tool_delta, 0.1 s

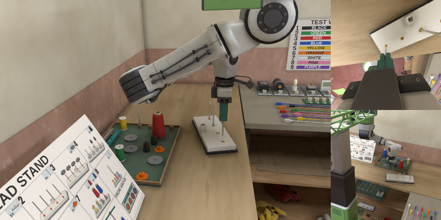R 196 416 926, 0 100 0, 17 0 98, 5. Base. Camera 548, -2 38 93, 100 4 0

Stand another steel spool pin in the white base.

R499500503500500500495 B500500500
